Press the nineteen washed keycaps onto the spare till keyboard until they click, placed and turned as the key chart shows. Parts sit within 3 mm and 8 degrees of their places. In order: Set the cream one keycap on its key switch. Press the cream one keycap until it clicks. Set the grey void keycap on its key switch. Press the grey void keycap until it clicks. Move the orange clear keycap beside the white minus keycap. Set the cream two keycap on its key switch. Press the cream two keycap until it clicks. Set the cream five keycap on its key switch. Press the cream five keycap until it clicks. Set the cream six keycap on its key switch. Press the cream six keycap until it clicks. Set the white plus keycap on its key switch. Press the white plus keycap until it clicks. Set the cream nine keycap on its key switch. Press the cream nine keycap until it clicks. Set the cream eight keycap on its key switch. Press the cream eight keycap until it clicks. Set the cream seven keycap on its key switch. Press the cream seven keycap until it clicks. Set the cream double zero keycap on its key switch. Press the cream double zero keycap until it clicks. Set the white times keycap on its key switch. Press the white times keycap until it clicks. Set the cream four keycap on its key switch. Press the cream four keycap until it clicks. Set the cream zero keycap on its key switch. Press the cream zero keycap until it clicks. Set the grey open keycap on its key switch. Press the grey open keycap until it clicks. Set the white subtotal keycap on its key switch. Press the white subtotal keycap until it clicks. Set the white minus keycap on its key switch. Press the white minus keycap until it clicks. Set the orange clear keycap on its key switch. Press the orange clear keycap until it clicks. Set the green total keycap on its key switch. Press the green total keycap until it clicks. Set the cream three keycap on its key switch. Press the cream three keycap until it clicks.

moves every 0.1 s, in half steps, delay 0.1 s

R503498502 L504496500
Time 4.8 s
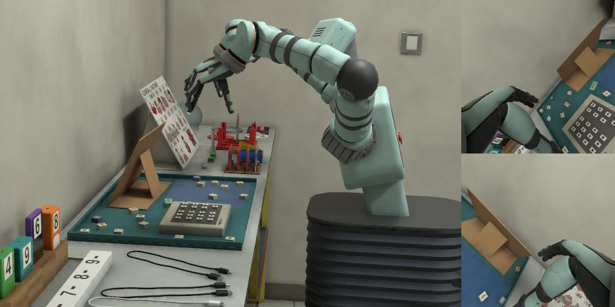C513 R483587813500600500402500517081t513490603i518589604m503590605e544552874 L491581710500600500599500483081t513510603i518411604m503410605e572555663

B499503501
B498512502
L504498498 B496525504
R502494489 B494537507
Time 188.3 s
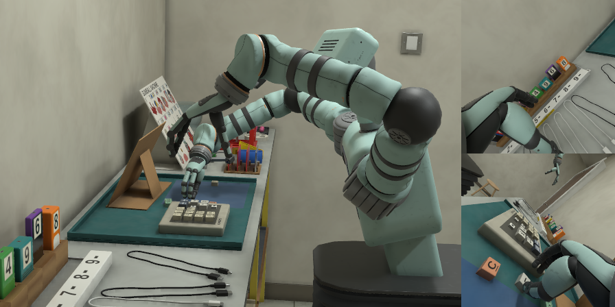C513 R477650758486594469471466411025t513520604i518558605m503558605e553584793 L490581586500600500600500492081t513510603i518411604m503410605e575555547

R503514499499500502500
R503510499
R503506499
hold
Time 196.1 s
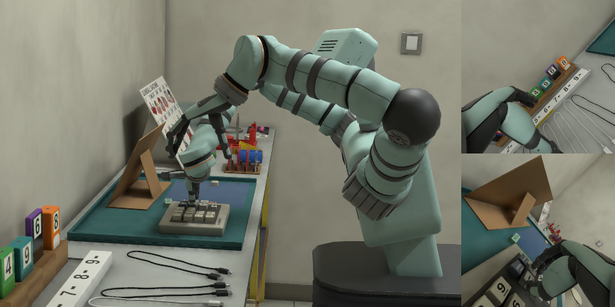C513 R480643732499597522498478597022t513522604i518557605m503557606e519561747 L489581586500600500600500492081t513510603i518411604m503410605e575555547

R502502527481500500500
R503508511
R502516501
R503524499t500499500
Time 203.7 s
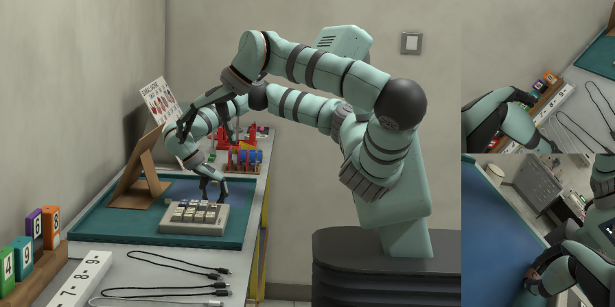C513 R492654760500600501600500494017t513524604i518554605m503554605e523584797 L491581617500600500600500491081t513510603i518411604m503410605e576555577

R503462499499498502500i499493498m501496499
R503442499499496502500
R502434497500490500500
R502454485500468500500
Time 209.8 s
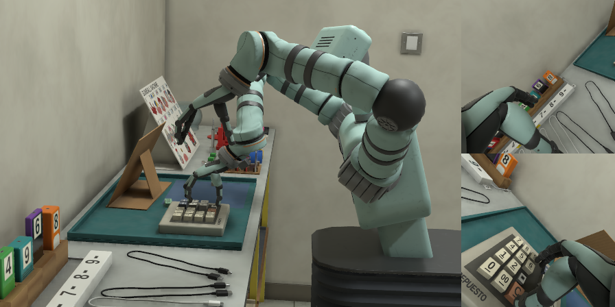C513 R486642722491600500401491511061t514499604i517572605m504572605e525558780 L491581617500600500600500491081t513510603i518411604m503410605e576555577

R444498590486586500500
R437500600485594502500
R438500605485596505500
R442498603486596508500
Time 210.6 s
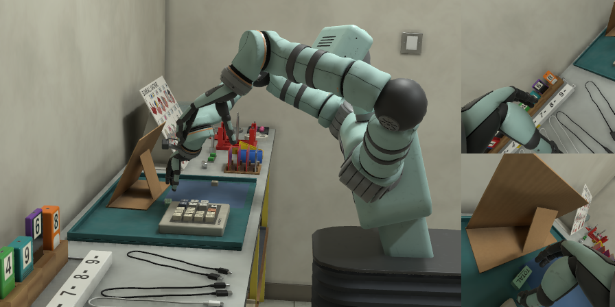C513 R463642758481598496478500598054t513506604i517572605m504573605e523566785 L492581617500600500600500491081t513510603i518411604m503410605e577555577

R497538508
R501528503
R504514500
hold
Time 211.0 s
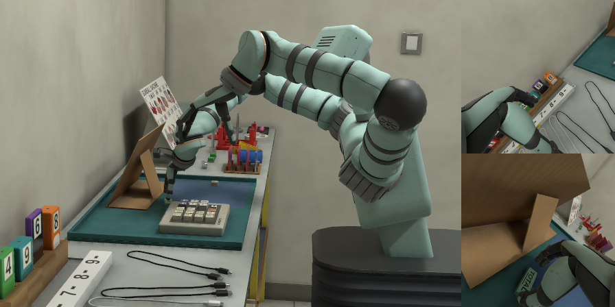C513 R461650761480598497487500599054t513506604i517572605m504573605e520571784 L491581617500600500600500491081t513510603i518411604m503410605e577555577

hold
hold
R501506503
R501512503
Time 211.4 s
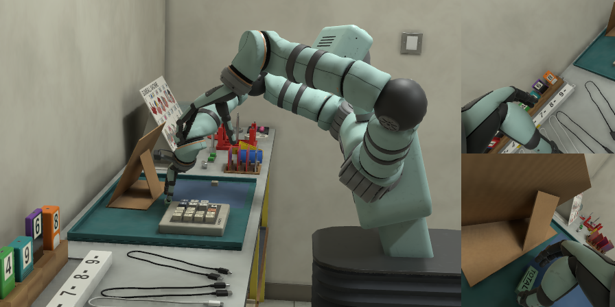C513 R462651761480598497487500599054t513506604i517572605m504573605e520571785 L492581617500600500600500491081t513510603i518411604m503410605e577555577

R502514501
R502512501
R502506501
hold
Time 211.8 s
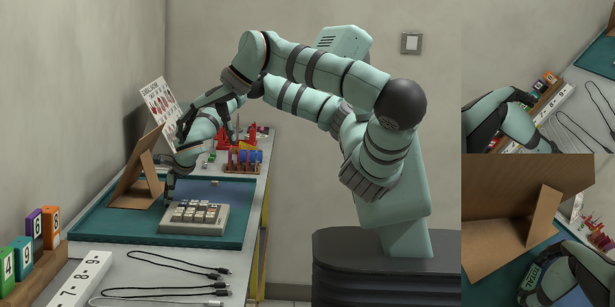C513 R461654761480598497487500599054t513506604i517572605m504573605e519574784 L491581617500600500600500491081t513510603i518411604m503410605e577555577

hold
R502498501t500504500i500497500m500497500
R502500501t500506500i500495500m500495500
Ri500495500
Rt500501500i500499500m500498500
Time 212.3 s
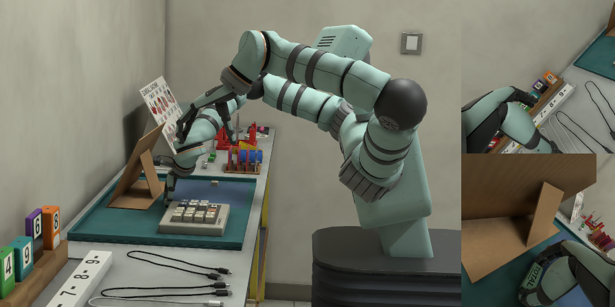C513 R461655761480598497487500599047t513510604i517569605m504569605e519574784 L491581617500600500600500491081t513510603i518411604m503410605e577555577

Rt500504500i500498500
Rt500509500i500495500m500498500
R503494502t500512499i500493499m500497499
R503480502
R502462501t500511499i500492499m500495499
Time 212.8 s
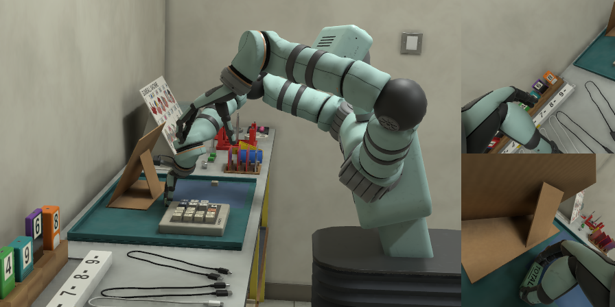C513 R461654761480598497487500599044t513512604i517568605m504569605e519574784 L491581617500600500600500491081t513510603i518411604m503410605e577555577

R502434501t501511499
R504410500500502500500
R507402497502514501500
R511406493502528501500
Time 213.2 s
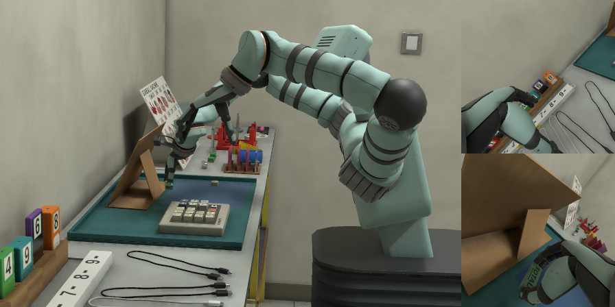C513 R462639761479598497489500599037t513516604i517564605m504566605e523566785 L491581617500600500600500491081t513510603i518411604m503410605e577555577

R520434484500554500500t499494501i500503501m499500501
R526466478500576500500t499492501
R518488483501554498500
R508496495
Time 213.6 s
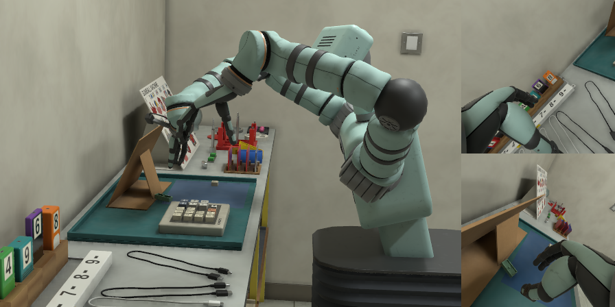C513 R466627757480598507530500595037t513515605i517565605m503565606e522559776 L491581617500600500600500491081t513510603i518411604m503410605e576555577

hold
hold
Rt500498500i500502500m500499499
Rt500492501i499509501m501488493
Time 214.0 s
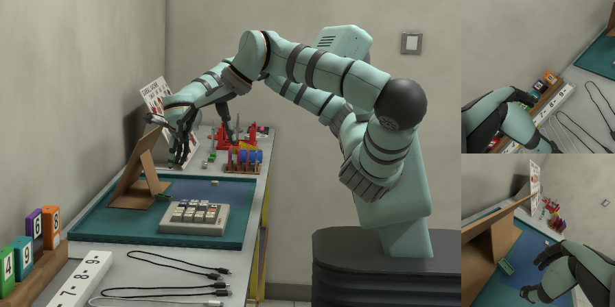C513 R466627758480598507533499594039t513513605i517565605m503565606e522559774 L492581617500600500600500491081t513510603i518411604m503410605e577555577

Rt500484500i497516500m501475479
Rt500482499i496517499m502474464
Rt501486499i498515498m500485467
Rt500490498i498509498m500494480
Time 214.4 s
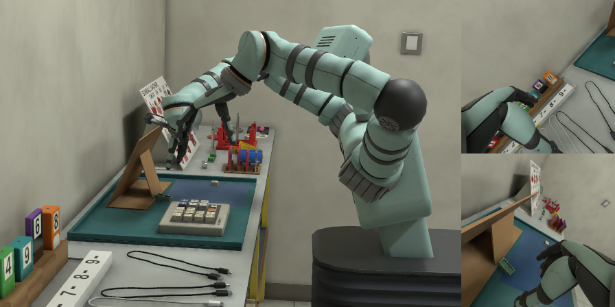C513 R466627757481598507533499594050t513498605i515582606m504539578e522559774 L491581617500600500600500491081t513510603i518411604m503410605e576555577

Rt500494499i498505499m501498493
Rm501499495
hold
Rt500503501i500499501
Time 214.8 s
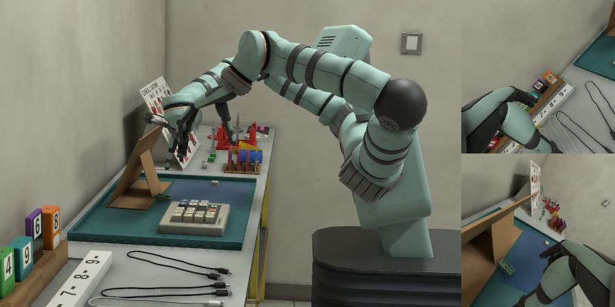C513 R466627757481598507533499594060t513490603i513588604m505536564e522559774 L491581617500600500600500491081t513510603i518411604m503410605e577555577

R502496504501502503500t500511501i500494501
R500496507502502508500t500515501i500489501
R499498513503502514500t500513500i500486500
R497502519505504518500t500510500i500488500
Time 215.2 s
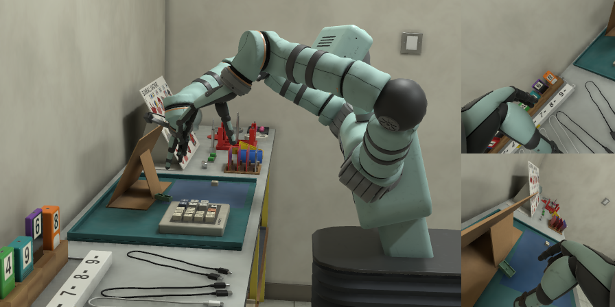C513 R465627758477597509534500594044t513502605i513579606m506536562e522559775 L491581617500600500600500491081t513510603i518411604m503410605e577555577

R497504527510508525500t500511500i500489500
R493506533514508535500t500503500i500498500
R493516533514508535500t500506500i500495500m500500499
R495530530511508531500t500501500m500500501
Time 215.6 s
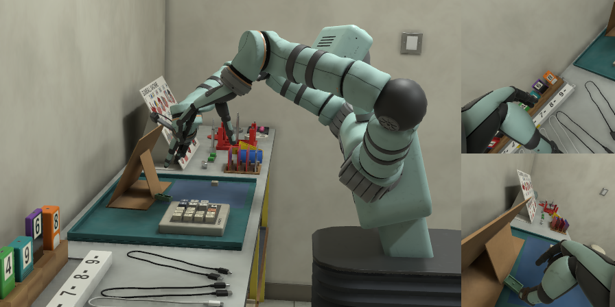C513 R463628764458589518539500592029t513511605i513569605m506536562e523560778 L491581617500600500600500491081t513510603i518411604m503410605e576555577

R496540526510506525500t500503500i500495500m500500501
R495546523509504523500t500503500i500495500
R498550515507504516500t500501500i500498500
R500550507503502507500t500506499i500494499m500500499
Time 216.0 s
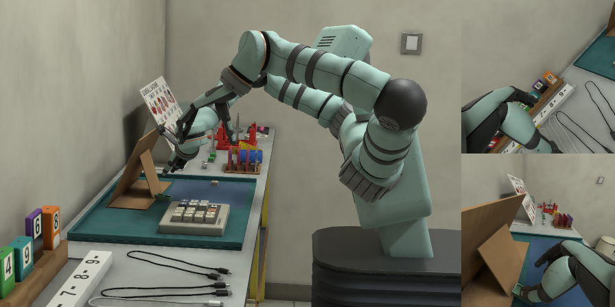C513 R461638770443578526543500590024t513514605i513563605m506536563e521565780 L491581617500600500600500491081t513510603i518411604m503410605e576555577

R502544504t500502500i500499500
R503534502t500503500i500496500
R503524502t500500501i500502500
R502518501t500499500i500501500m500500501
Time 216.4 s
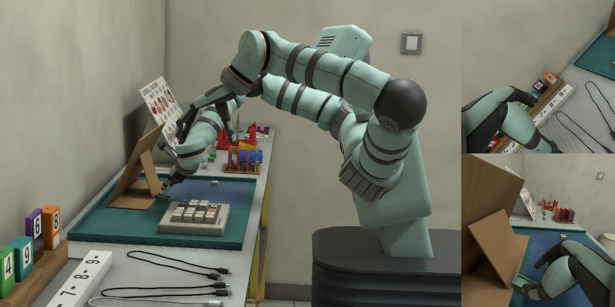C513 R461647770442577527543500590019t513517605i513560605m506536562e518572779 L491581617500600500600500491081t513510603i518411604m503410605e577555577

R502510501t500499500
hold
hold
R502508501
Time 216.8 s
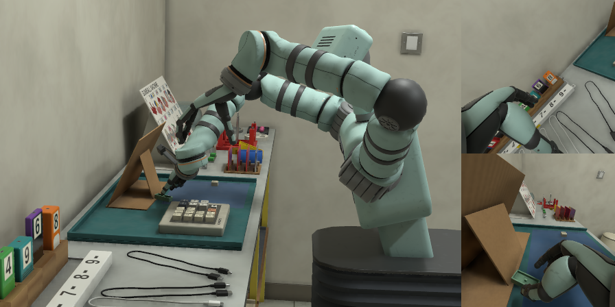C513 R461649770442577527543500590021t513516605i513562605m506536563e517574779 L491581617500600500600500491081t513510603i518411604m503410605e577555577

R502520501
R502522501
R502518504
R503512502
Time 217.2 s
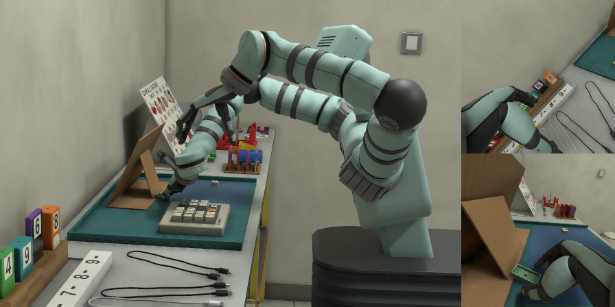C513 R461654770442577527543500590021t513516605i513562605m506536563e516577779 L491581617500600500600500491081t513510603i518411604m503410605e576555577

R502506501501500503500
R502500501
R502498501500500500500
hold
hold
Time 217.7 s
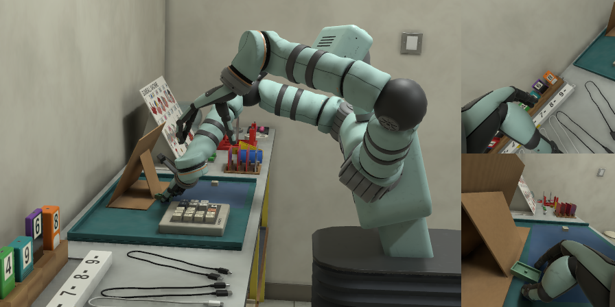C513 R461655770442576528543500590021t513516605i513562605m506536563e515578778 L491581617500600500600500491081t513510603i518411604m503410605e577555577

Rt500504500i500498500
Rt500506500i500492500
Ri500490500
Rt500505500i500495500
Rt499505500i500496500
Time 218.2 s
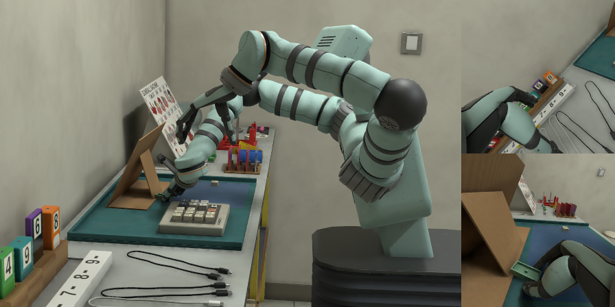C513 R461655770442576528543500590012t513521605i513554605m506536563e515578778 L491581617500600500600500491081t513510603i518411604m503410605e576555577

Rt499505500
Rt500501499
Rt500505498i501494498m500500498
Rt501508497i502491497m500500497
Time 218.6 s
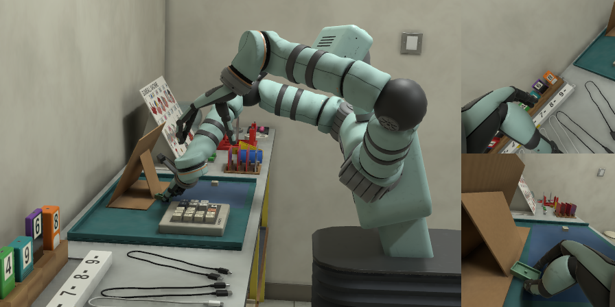C513 R461655770442576528543500590009t513523604i513553605m506536562e515578778 L491581617500600500600500491081t513510603i518411604m503410605e577555577

Rt500505499i501495499
Rt500506499m500500497
Rt500505499m500500497
Ri500495498
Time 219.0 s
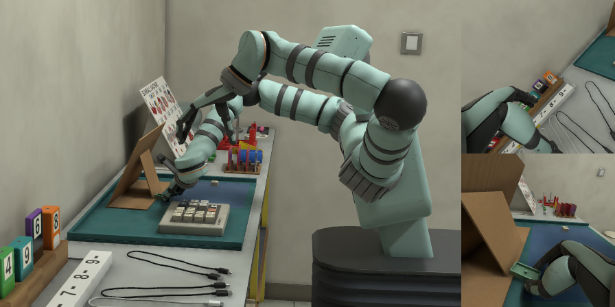C513 R461655770442576528543500590008t513524604i513553606m506537559e515578778 L491581617500600500600500491081t513510603i518411604m503410605e577555577

R503496502
R503490502t501504499m500500498
R502484501i501496499m500500499
R502474501t501504499
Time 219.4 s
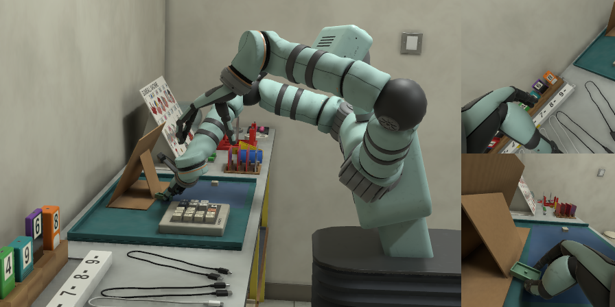C513 R461654770442576528543500590008t513524604i513552605m506537557e516577778 L491581617500600500600500491081t513510603i518411604m503410605e577555577

R503460502
R503440502499498497500
R506428502497494493500
R519446503491478480500
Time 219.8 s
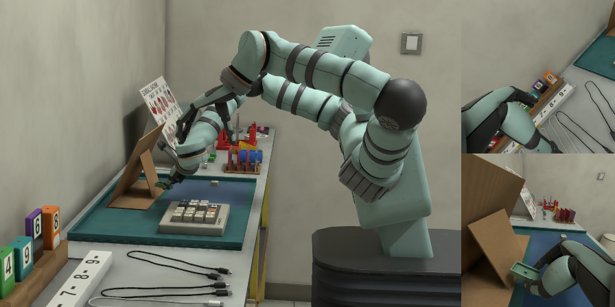C513 R461644770443577526542500591009t513524604i513553605m506537556e518571779 L491581617500600500600500491081t513510603i518411604m503410605e577555577

R530474505487462464500
R539490506488450448500
R542494505492440438500e534482543
R544494502499436433500i500495499e525486528
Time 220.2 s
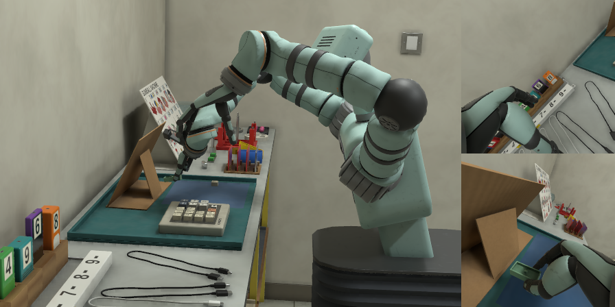C513 R469640770465593505512499599009t513524604i513553605m506537556e526563788 L492581617500600500600500491081t513510603i518411604m503410605e576555577

R546496498507434433500t500505499e515484507
R547498497514434433500t500506499i500494499m500500499
R546498494522436436500i501495499
R548498492530436441500t500503499i500496499
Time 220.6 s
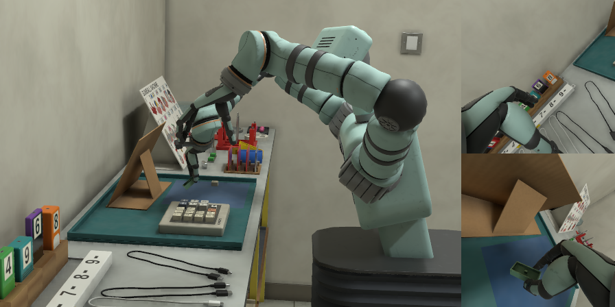C513 R480640770513599506462499593008t513524604i513553605m506537556e530559791 L491581617500600500600500491081t513510603i518411604m503410605e576555577

R550500491538434444500i501496499m500500501
R551500490544436449500
R554502489549436455500
R553504491554438463500
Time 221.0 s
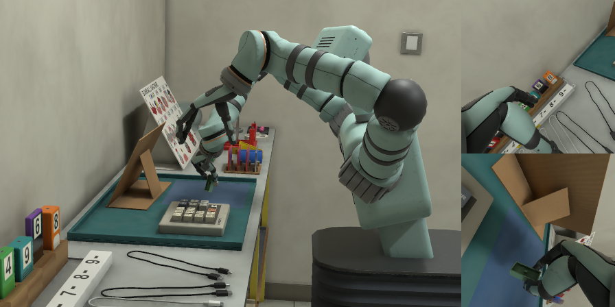C513 R491640769537580547422499563009t513523604i513553605m506537556e527553778 L491581617500600500600500491081t513510603i518411604m503410605e576555577

R550502491553442472500
R539502494541458481500
R525504497525474490500
R513516501512488496500
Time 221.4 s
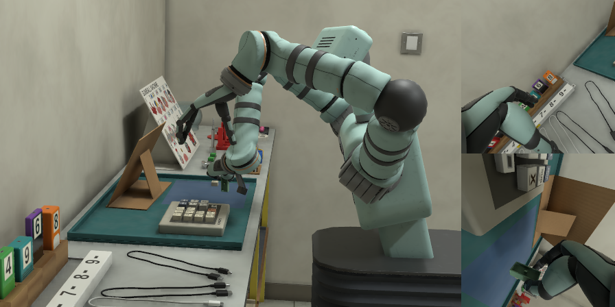C513 R500640768525550583404500529009t513523604i513553605m506537557e524550758 L492581616500600500600500491081t513510603i518411604m503410605e576555577

R505530503
R502532501
R502524501
R502512501
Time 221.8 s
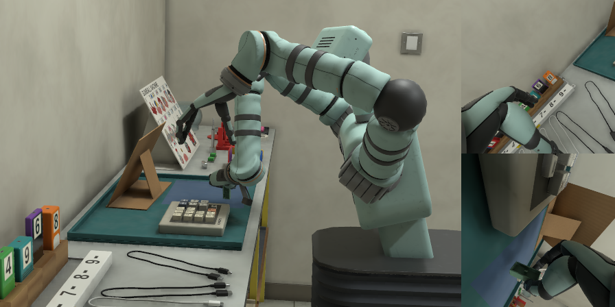C513 R501646768523547585403500526009t513523604i513553605m506537557e521555753 L491581617500600500600500491081t513510603i518411604m503410605e576555577

hold
hold
hold
R504502500
R506508499
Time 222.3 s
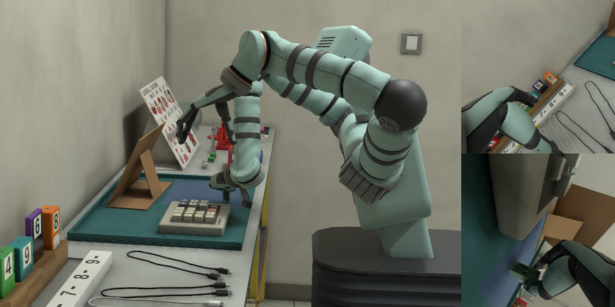C513 R501647768523547585403500526009t513523604i513553605m506537557e520557753 L492581617500600500600500491081t513510603i518411604m503410605e576555577

R503506495
R501502491
R499500490e494508501
R499500490497500501500
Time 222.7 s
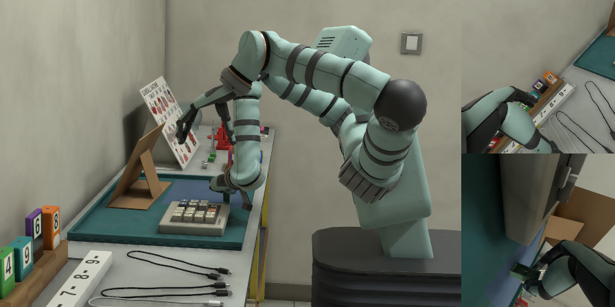C513 R501649767523547585403500526009t513523604i513553605m506537557e519558751 L491581617500600500600500491081t513510603i518411604m503410605e576555577

R500498493486500503500
R500498493474500507500
R499498494468500510500
R499498494466500509500
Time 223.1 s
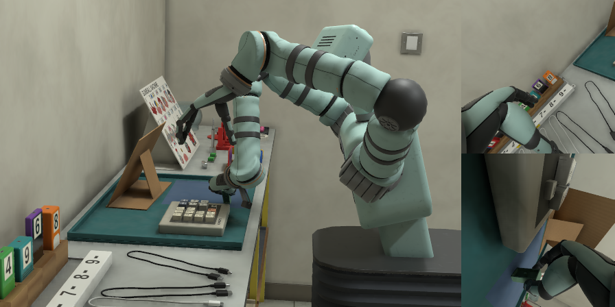C513 R501649764522556580403500526009t513523604i513553605m506537557e520557757 L491581617500600500600500491081t513510603i518411604m503410605e576555577

R500498496467500508500
R500500496469500509500
R500502496469500509500
R502504497466500509500
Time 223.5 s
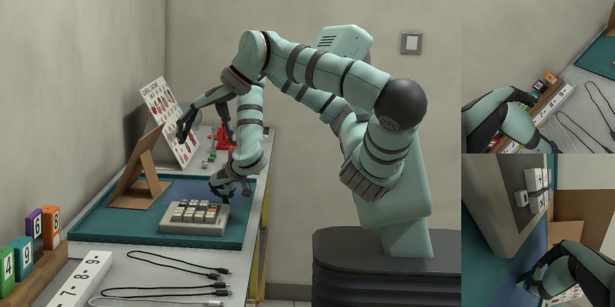C513 R500650762517575564403500526009t513523604i513553605m506537557e523555770 L492581617500600500600500491081t513510603i518411604m503410605e576555577

R501504498466500509500
R502504501469500509500
R502506501469500509500
R502506501469500509500
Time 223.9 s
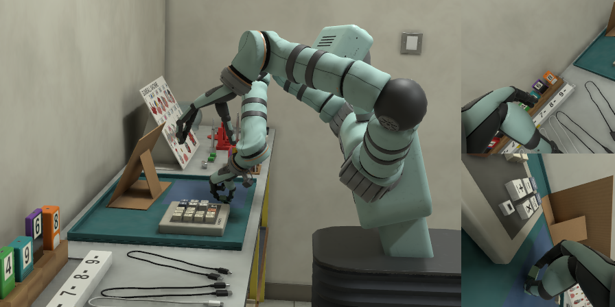C513 R500652761512589543403500526009t513523604i513553605m506537557e528556784 L491581617500600500600500491081t513510603i518411604m503410605e576555577

R502502501481500504500
hold
R503498499499500502500
hold
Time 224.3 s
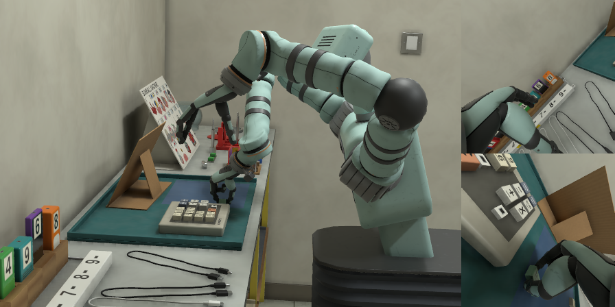C513 R499653760508595530403500526009t513523604i513553605m506537557e531558793 L492581617500600500600500491081t513510603i518411604m503410605e576555577

hold
R502504501492500502500
R502508501486500503500
hold
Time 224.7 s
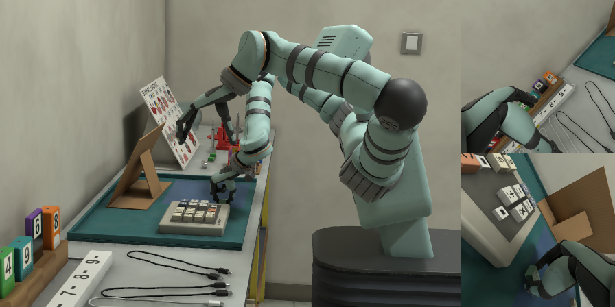C513 R499654760507596527403500526009t513523604i513553605m506537557e532559794 L491581617500600500600500491081t513510603i518411604m503410605e576555577

R501500503497500501500
R502498501 L503498499
hold
Rt501503500i500497499
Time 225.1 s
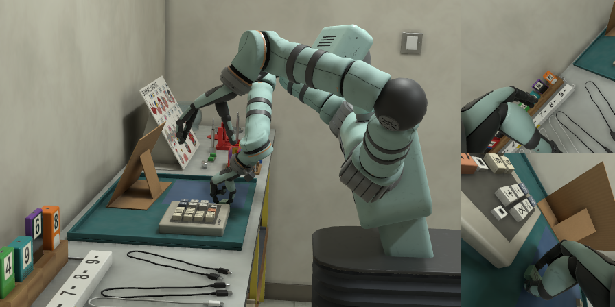C513 R499655760507597523403500526009t513523604i513553605m506537557e533560796 L491581617500600500600500491081t513510603i518411604m503410605e576555577

Rt500501500i500499500
Rt500499500i500501500
R502496501t500499500i500502500
R502492501t500498500i500502500
